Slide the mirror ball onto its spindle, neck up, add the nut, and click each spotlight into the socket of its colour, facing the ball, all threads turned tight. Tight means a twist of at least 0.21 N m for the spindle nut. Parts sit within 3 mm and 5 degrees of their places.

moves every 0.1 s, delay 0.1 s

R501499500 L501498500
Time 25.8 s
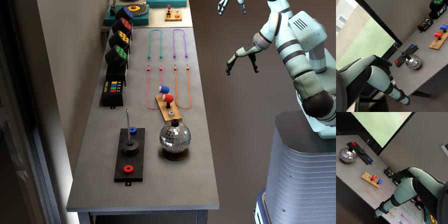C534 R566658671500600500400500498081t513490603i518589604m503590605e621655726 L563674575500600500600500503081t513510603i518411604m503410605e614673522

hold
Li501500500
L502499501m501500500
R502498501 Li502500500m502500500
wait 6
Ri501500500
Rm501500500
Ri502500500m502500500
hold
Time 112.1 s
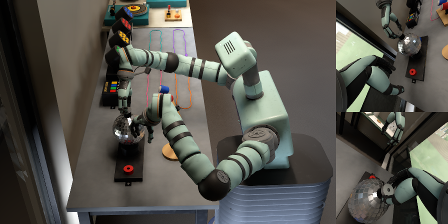C534 R457720586503600500471501404028t512517605i520557606m505557605e500709660 L475716537500600500579500439044t513489604i520433606m505432605e530704467

Rt501515497i499493498m500496498
Rt503526493i498488496m499491496
Ri498488496
Rt502524493i498486496m500489496
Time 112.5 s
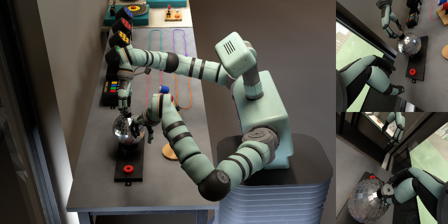C534 R456720586503600500471501404024t513519604i521556606m505556605e500709660 L475716536500600500579500439044t513489604i520433606m505432605e530704467

R501498501m500489496
Rt502525491i497485495m500488495
R501498501500503500500t502527491i497485495
R501498501500509500500t502530489i497483494m499487494
R501498501501520500500t502532487i497482493m499485493
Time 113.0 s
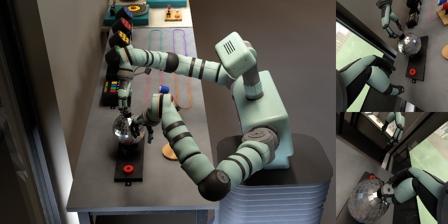C534 R457720586503600500469501405023t513519604i521555606m505555605e500709660 L475716536500600500579500438044t513489604i520433606m505432605e530704467

R501498502501534501500t503532487
R501498502501539501500i496484494
R499498503500535501500t508531488
R498498504500530500500
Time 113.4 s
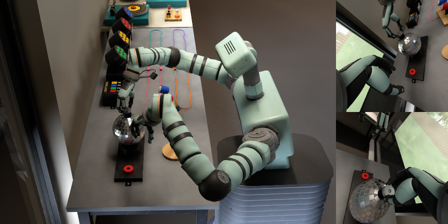C534 R457720586502600501432502426021t506521604i521552605m505557605e502703664 L475716536500600500579501439044t513489604i520433606m505432605e530704467

R498498504501529500500t514531488i496487495m499482492
R498498504501529500500
R500498503501528500500t516530488i496484494
R502498502501522501500t516531488m500486494
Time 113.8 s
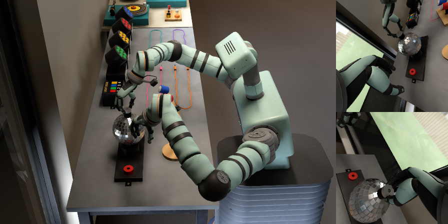C534 R456720586503600500407503462020t505521603i521554605m505554604e504695662 L474716536500600500579500438044t513489604i520433606m505432605e529704467

R503498501500511501500
Rt517530488i495482493
hold
Rt519530487i494481492
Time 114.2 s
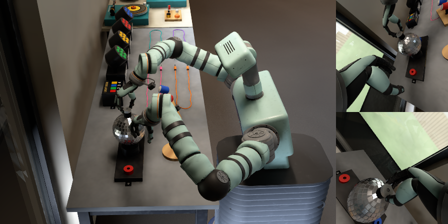C534 R456720587502600500402502481019t504523603i523554606m506554605e505691660 L474716537500600500579500438044t513489604i520433606m505432605e529704467

R503498499501499500500t511516496i497490497m499493497
R503498498500496499500t499500500i501499500m500501500
R503498496500491499500t497499500i501500500m500504501
R503498496500486500500t497498500i502500500m501505501
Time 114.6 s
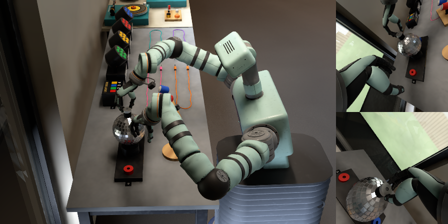C534 R456720588502600500402502478019t507522604i521556606m505551604e505692660 L474716537500600500579500438044t513489604i520433606m505432605e530704467

R503498497499477500500t499498499i501500499m500504500
R503499500499465499500t500498500i501502500m500503500
R501499502499468499500t505494500i499508499m500507500
R500499502499484500500t507495501i498506500m500508500
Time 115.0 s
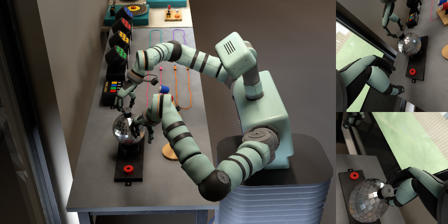C534 R457720586502600501416503446026t504519603i523557606m506558605e503698664 L475716536500600500579500439044t513489604i520433606m505432605e530704467

Rt507497501m500505500
Rt505500501i498501500m500500501
Ri499500500
Rm500498500
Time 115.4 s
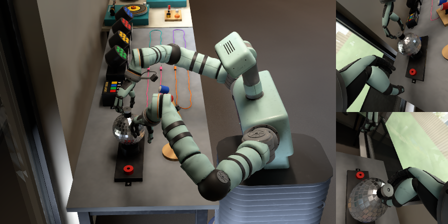C534 R456720586502600501425502434036t511515604i521563606m506564605e503701664 L475716536500600500579500439044t513489604i520433606m505432605e530704467

Rt501504500i499496500m500497500
Rt501506500i500494500m500494500
Ri500494500
R502498500t500502500i500494500m500494500
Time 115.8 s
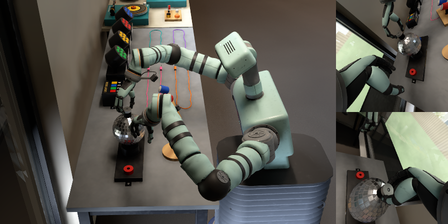C534 R456720587502600501424502435028t512518605i520559606m506559606e503701664 L475716536500600500579500439044t513489604i520433606m505432605e530704467

Rt500499500i500498500m500494500
Rt500502499i500498499m500498499
Rt502514497i499493498m500495498
Rt503526492i498488496m499490495
Rt503528491i498487496m499489495
Rm499488495
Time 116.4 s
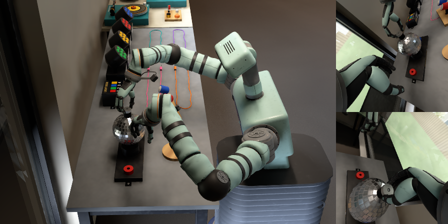C534 R456720586502600501424502435024t512520604i520556605m505556605e503701664 L475716536500600500579500439044t513489604i520433606m505432605e530704467

R501498500500501500500t504526491i498486496
R501498500500504500500t504527490m500488495
R501498500500507500500i498485495
R501498500500509500500t505528489m500488495e499499496
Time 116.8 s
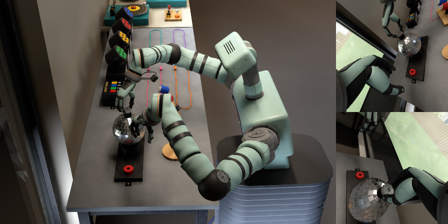C534 R456720586502600501423502437022t511521604i520556605m505555605e503701664 L475716537500600500579500438044t513489604i520433606m505432605e530704467

R501498501500509501500t506529489
Rt507530488m499487494
R501498500500502500500i497485495
hold
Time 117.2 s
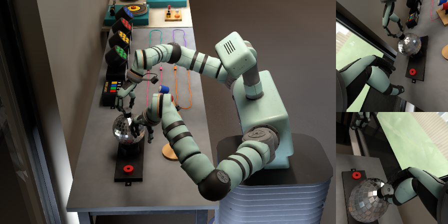C534 R457720586502600500416502445022t509521604i521555605m505555605e503700664 L475716536500600500579500439044t513489604i520433606m505432605e530704467

hold
R501498500501510500500t509529489
R501498500501519500500
R502498500501523500500
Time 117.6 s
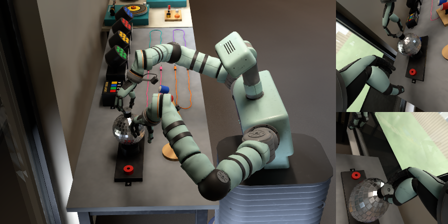C534 R457720586502600500413502451021t508521604i522555605m504555605e503698663 L475716537500600500579500439044t513489604i520433606m505432605e530704467

R502498501501522500500t512530488
R501498501500514501500
Rt517529489i496486495m500485494
hold
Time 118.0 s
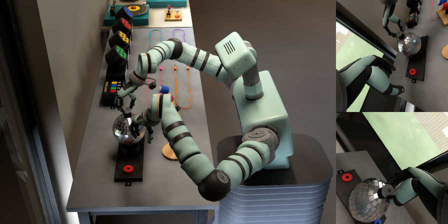C534 R457720586502600501403502477020t503522603i522554605m505556605e504692660 L475716536500600500579500439044t513489604i520433606m505432605e530704467

Rt519529488
hold
Rt520530488i496485495
R502498501
Rt521530487i495484494
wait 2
R502497501t512516496i498491497m499492497 L508502508500501500500t500505500i500495500m500495500
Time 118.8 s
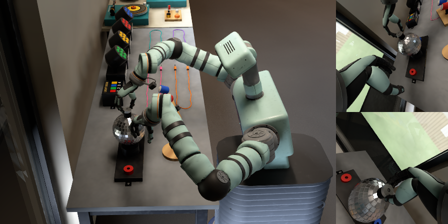C534 R456720586502600500403502477022t505522604i521555606m506556605e504692661 L474716536500600500579500439044t513489604i520433606m505432605e530704467

Rt500501500i501499500m500500501 L515505516500503500500t500506500i500493500m500494500
Rt500499500i501500500m500501500 L520508523500505500500
R502495501t501499500i501501500m500502500 L524510527500506500500
R502487501t501498500i500502500m500502499 L525512529500507500500
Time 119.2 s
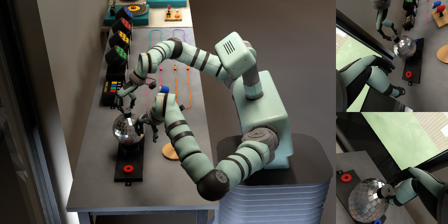C534 R457720586502600500403502477024t504520604i522557606m506558606e505692660 L480719542500600500576500435054t513494605i520427606m506427605e529704467

R503479502t501498500i500502500m500502500 L524512529500507499500e486507510
R505476510t503493500i499508499m500507499 L523511530500507499500e483508513
R508478520t505489501i499512500m500512500 L522510532500507500500
R514489534t506487501i499514500m499514500 L518508534500507500500
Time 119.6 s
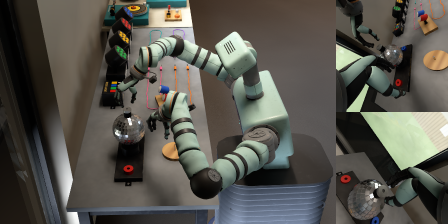C534 R457712588502600501403502478030t505518604i522560606m506561606e506688661 L490724555500600500569500428056t513495604i520426606m506426605e523706471

R519500546500499500500t505490500i499510500m499509500 L515506536500507500500
R520505552 L511504539500507499500
R521507553t502498500 L507502540501507499500
R521506552500499499500 L503500539501507500500
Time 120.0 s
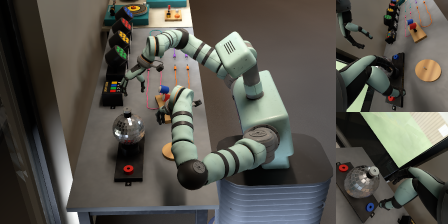C534 R464711606501600500403501477056t512505604i520573606m505573605e513689678 L496728570500600499561499421056t513495604i520426606m506426605e514706482

R521506551 L501499538500506501500
R521506550 L500499538500506501500
R521506551501499500500 L500499538501507500500e484507537
R521506551 L500498538501507500500e486508537
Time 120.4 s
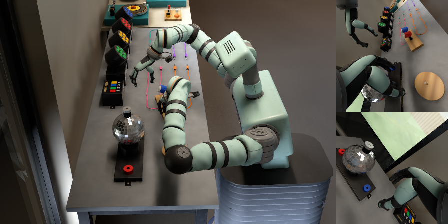C534 R473714629501600500403501476056t512505605i520574605m505574605e528693697 L496728588500600499553499415056t513495604i520426606m506426605e505705498

R521506551 L500498538501506500500e489506537
R521506550500499500500 L500499538501506501500
R521506550 L500499537501506501500
R521506550 L500498537501506500500
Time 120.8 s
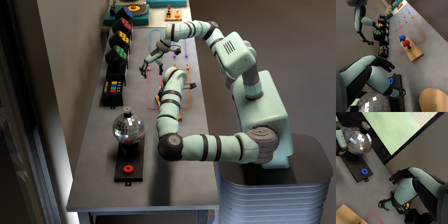C534 R481718651500600500403500475056t512505605i520574605m505574605e551695711 L495728605501600499544499410056t513495604i520426606m506426605e500707515

R521505549 L500498537501507500500
R521506549500499500500 L500499537501507501500
R520506549 L499499537501506501500
R520505550 L499499537501506501500
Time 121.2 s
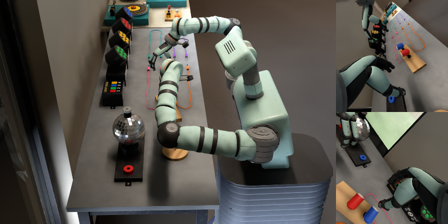C534 R490721674500600499403500474056t513505605i520574605m505574605e577693713 L495728623501600499535499406056t513495604i520426606m506426605e499708531

R520505548 L500498536501506500500
R517505541501499500500e521504497 L500498531501505500500
R514503531e512506499 L500498523501504501500
R508500516 L500499511
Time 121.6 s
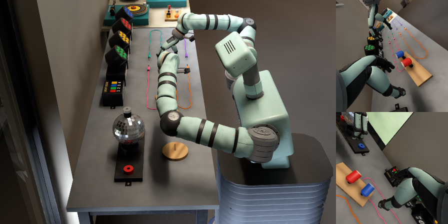C534 R498724695500600499404500473056t513505605i520574605m505574605e592693711 L495728639501600499526499403056t513495604i520426606m506426605e502708547

R503499503
L500498498
L501498498500500500500
hold
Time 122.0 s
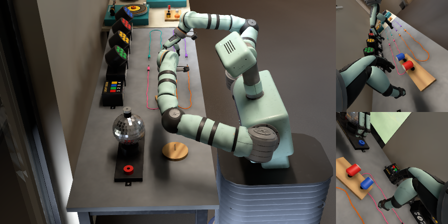C534 R500725699500600500404500473056t513505605i520574605m505574605e594694710 L494729642500600500524500403056t513495604i520426606m506426605e503708550

hold
L501498499
hold
R500498498 L500498498
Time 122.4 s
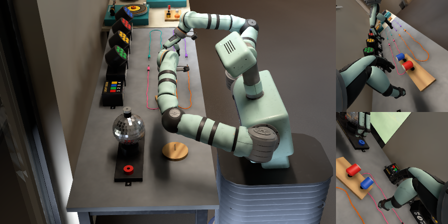C534 R500725699500600500404500473056t513505605i520574605m505574605e594694710 L494729642500600500524500403056t513495604i520426606m506426605e503708550

R500498497 L500498497
R500498497
L501498498
hold
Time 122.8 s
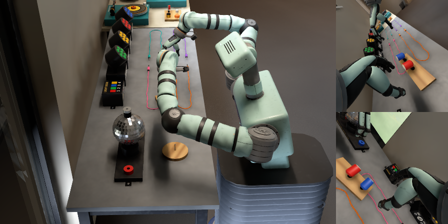C534 R500725699500600500404500473056t513505605i520574605m505574605e594694710 L494728641500600500524500403056t513495604i520426606m506426605e503708549

hold
B500498500
B500490500
B500476500
B500462501
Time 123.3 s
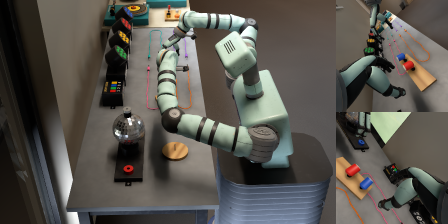C534 R500724700500600500404500473056t513505605i520574605m505574605e594694712 L494728643500600500524500403056t513495604i520426606m506426605e503708551

B500451501
B500444500
B500442500
B500445501
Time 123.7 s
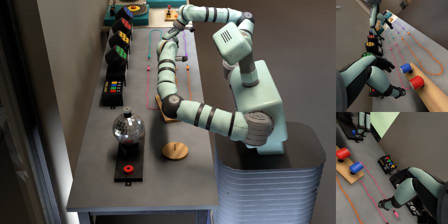C534 R499725724500600499404500473056t513505605i520574605m505574605e593694732 L494728667500600500524499403056t513495604i520426606m506426605e503708572

B500452501
B500463500
B500477500
B500491500
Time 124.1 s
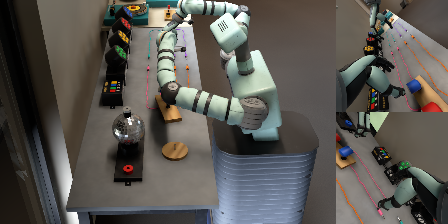C534 R499725744500600499404500473056t513505605i520574605m505574605e593693753 L493729686500600499525499403056t513495604i520426606m506426605e502708592

hold
hold
hold
hold
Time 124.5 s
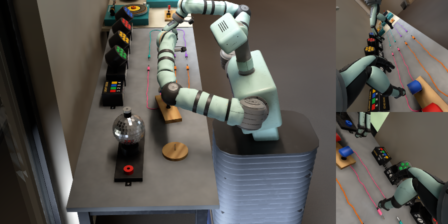C534 R499724742500600500404500472056t513505605i520574605m505574605e593693756 L493728685500600500525500403056t513495604i520426606m506426605e502708594

hold
hold
hold
hold
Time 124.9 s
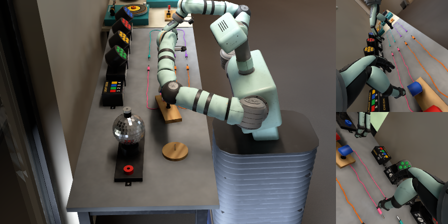C534 R499725744500600500404500473056t513505605i520574605m505574605e593694756 L493728687500600500525499403056t513495604i520426606m506426605e503708595

hold
L499512500
L497526501
L497529500
